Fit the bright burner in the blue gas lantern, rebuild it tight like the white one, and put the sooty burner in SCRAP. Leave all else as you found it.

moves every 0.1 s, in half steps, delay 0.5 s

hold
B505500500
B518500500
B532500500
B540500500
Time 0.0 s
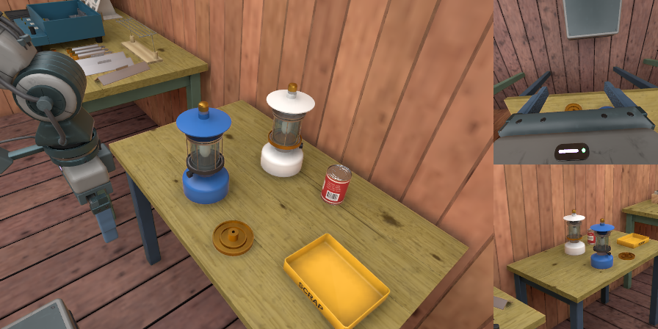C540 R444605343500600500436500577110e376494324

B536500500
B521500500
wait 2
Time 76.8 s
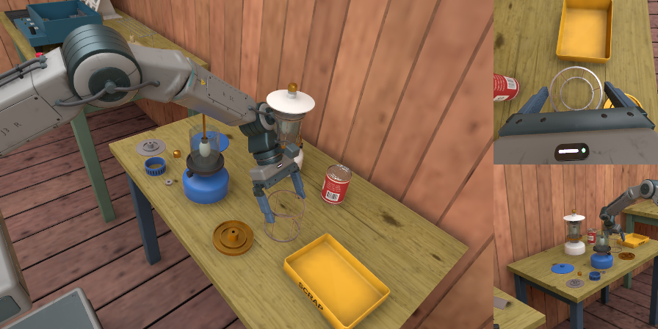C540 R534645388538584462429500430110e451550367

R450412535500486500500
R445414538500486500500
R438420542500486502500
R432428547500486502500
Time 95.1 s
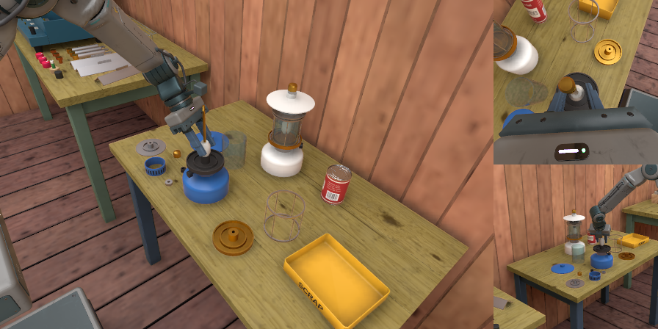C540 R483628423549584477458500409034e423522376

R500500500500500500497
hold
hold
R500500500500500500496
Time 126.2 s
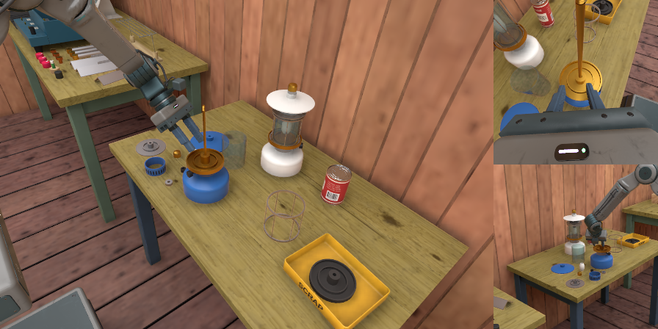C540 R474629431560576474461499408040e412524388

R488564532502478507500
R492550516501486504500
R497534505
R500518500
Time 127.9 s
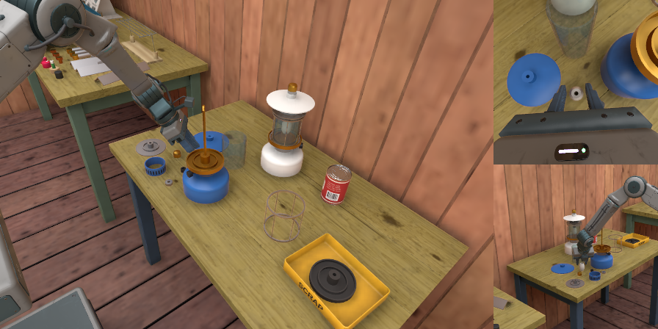C540 R470655455554584501503499400037e419540398

R500500500500500500497
R500500500500500500496
hold
R500498500500500500497
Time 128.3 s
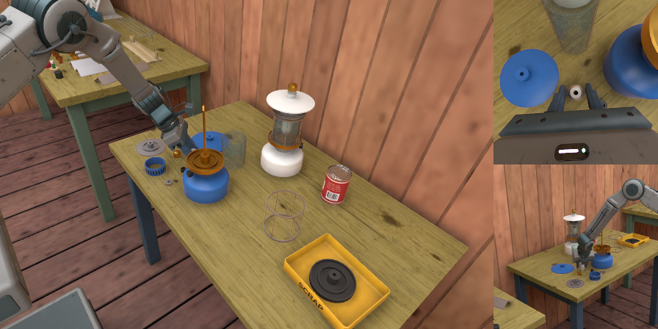C540 R470659455554584501503499400037e420543400

hold
R500500500500500500497
hold
R500500500500500500497
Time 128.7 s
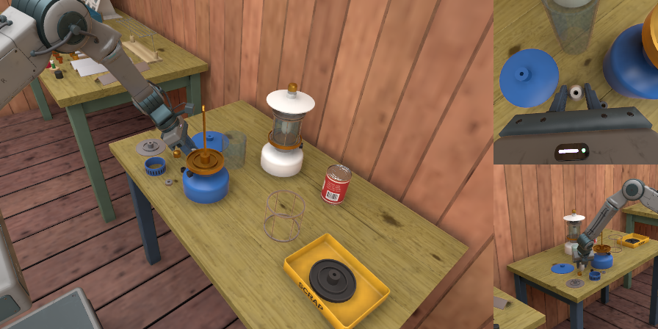C540 R470659455554584501503499400033e420543400

hold
hold
R500500500500500500496
R500500500500500500509
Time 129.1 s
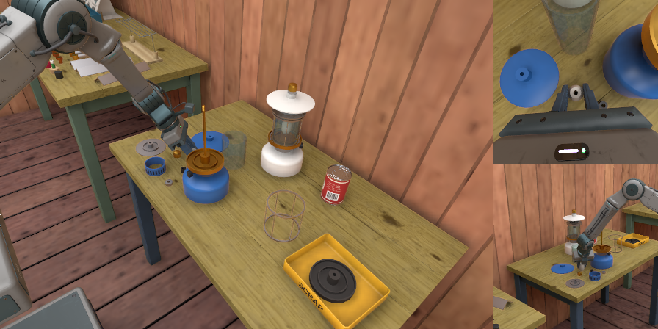C540 R470659455554584501503499400027e420543400

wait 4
R500488500
R500472498
R502446492502504500500
R505424487500506500500
R509404480500512500500
R511396472500518500500
R512394468500520500500
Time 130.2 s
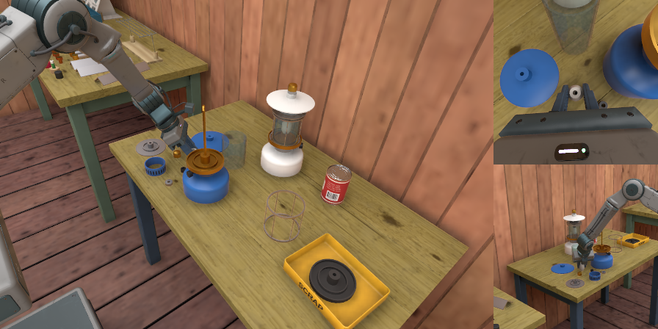C540 R470658455554584501503499400027e420543400

R512394468500520500500
R512394470500520500500
R512392468500520500500
R513394464498520500500
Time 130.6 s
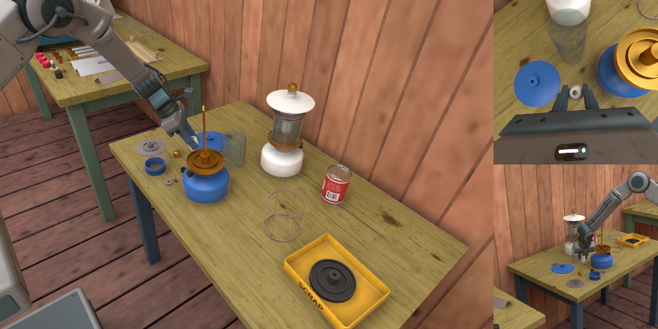C540 R471643453554584499499500400027e418533393

R516396463498520500500
R518400455500520500500
R522406446500520500500
R524420436500518500500
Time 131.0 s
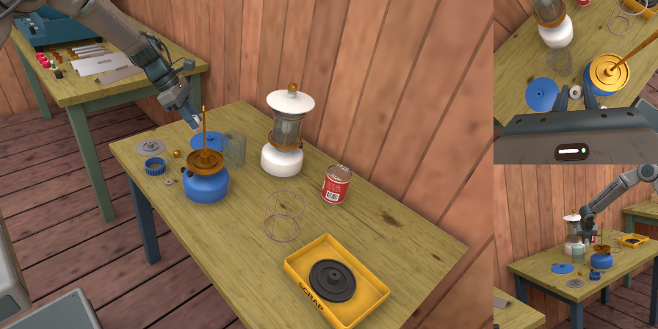C540 R473621446553584492484500401027e415521384

R527440433500518500500
R522462444500512500500
R517482459498508500500
R507500479
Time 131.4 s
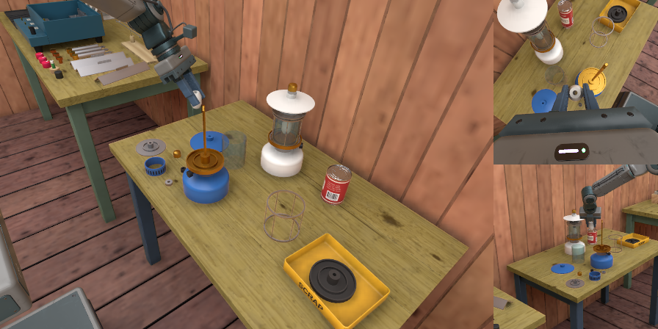C540 R476599438551584484470500404027e411513375

R502514492
R500520500
R500518502
R500512500
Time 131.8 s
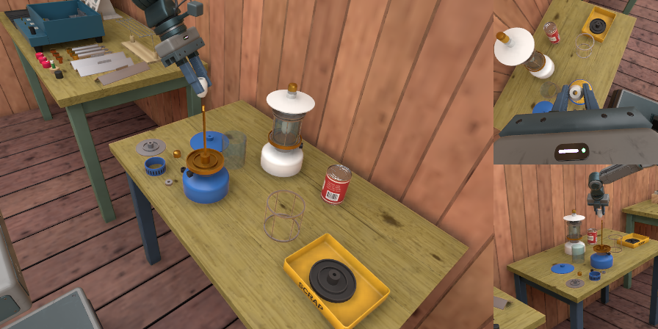C540 R481585425549585479459500409027e409507367

R500506500
hold
R500502500
hold
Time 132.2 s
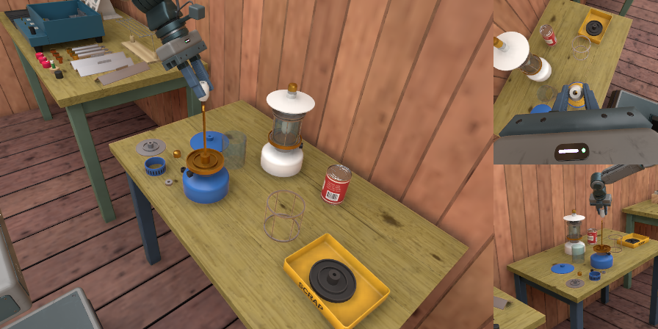C540 R482587422549584477458500409027e409507366

hold
hold
R500502500
R500504500
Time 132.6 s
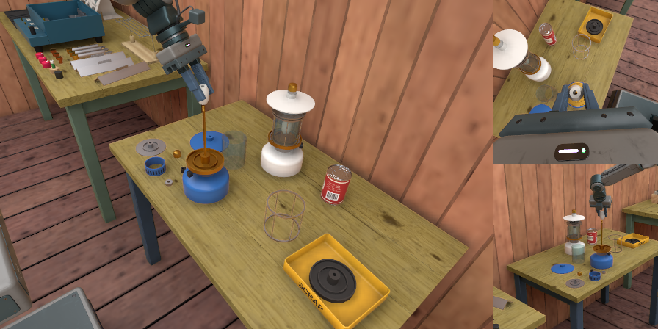C540 R482589422549584477458500409027e410508367

R502508500
R502510500
R500510500
R498510500
R500510500
R500510500
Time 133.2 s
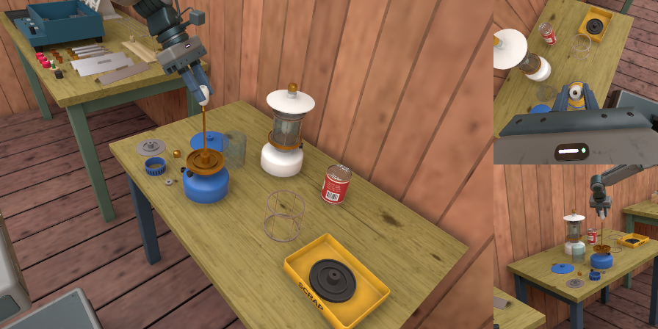C540 R482589422549584477458500409027e410508367

R500510500
R500512500
R500512500
R500510500
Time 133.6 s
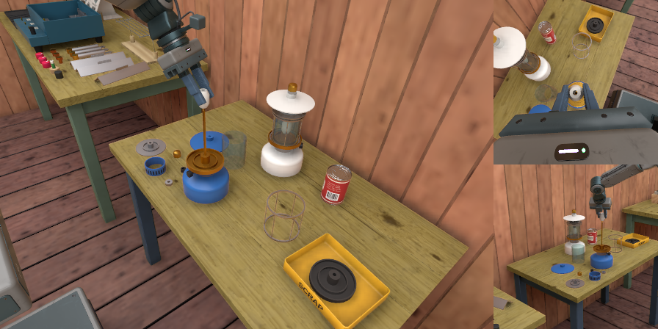C540 R482592422549584477458500409027e410508368

R500498500
hold
hold
hold
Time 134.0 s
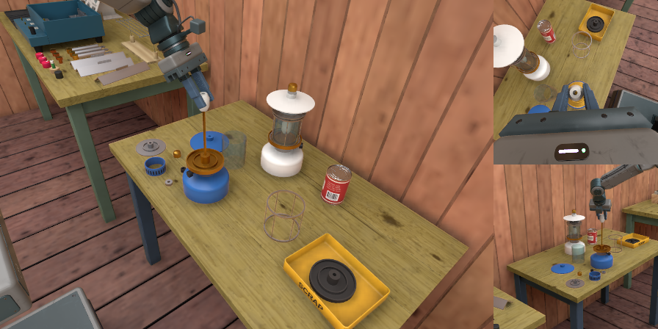C540 R483594422549584477458500409027e411509368

hold
hold
hold
R498498500
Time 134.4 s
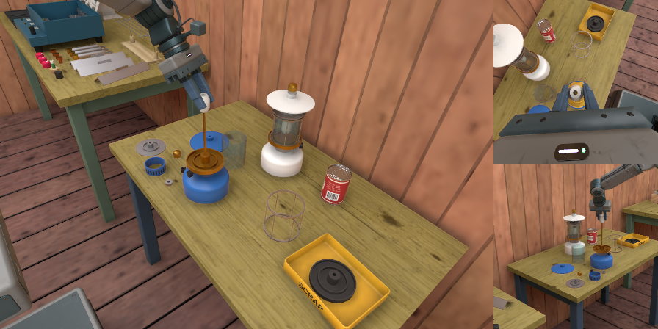C540 R483594422549584477458500409027e411509368

R498500500
R498504500
R500510500
R500500500
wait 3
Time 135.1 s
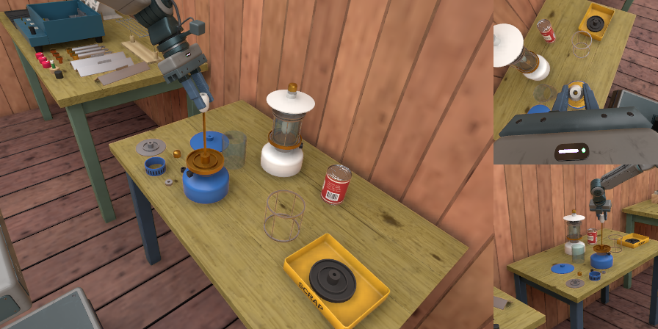C540 R482594422549584477458500409027e411509368

hold
hold
hold
hold
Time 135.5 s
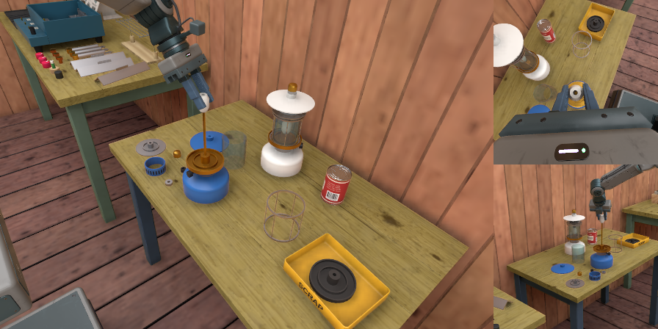C540 R482594422549584477458500409027e411509368

R500500500
R500504500
R500510500
R500512500
R500510500
R500510500
R500510500
R500512500
R500510500
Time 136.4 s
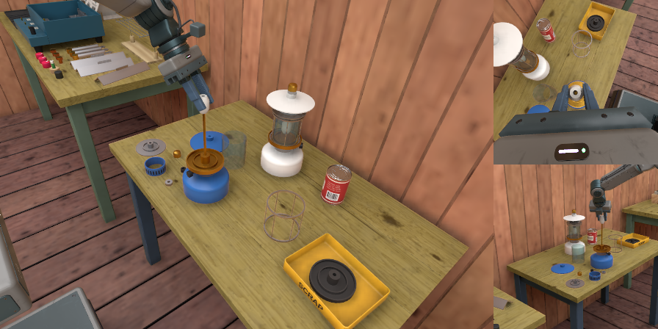C540 R482596422549584477458500409027e411509369

R500510500
R500510500
hold
hold
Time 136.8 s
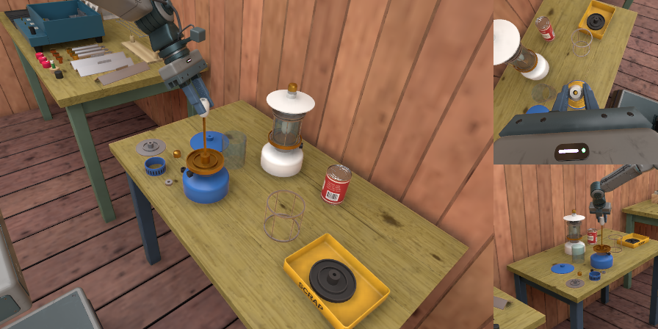C540 R482598422549584477458499409027e412510369

hold
R500508498
R500522498
R500542500
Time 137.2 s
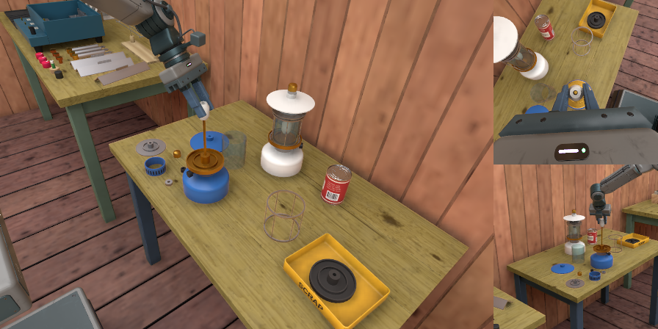C540 R482600423549584477458500409027e412510370

R498560500
R500576500
R500586500
R500578500
R498560500
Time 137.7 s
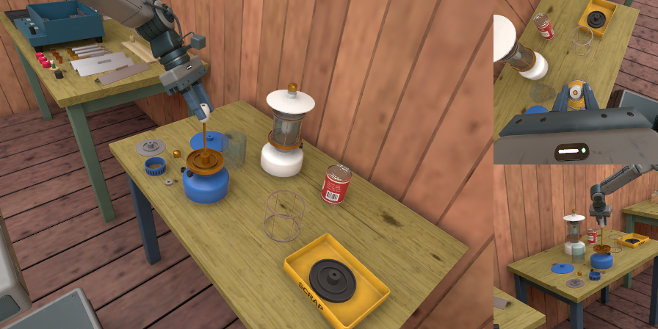C540 R482602422549584477458500409027e413511370

R498536500
R500520500
hold
hold
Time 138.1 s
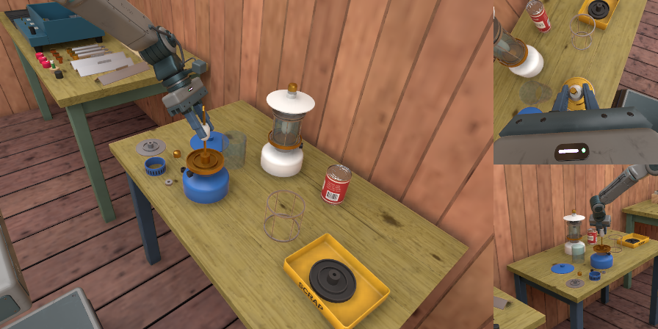C540 R482615422549584477458500409027e416516376

hold
hold
hold
R500504498
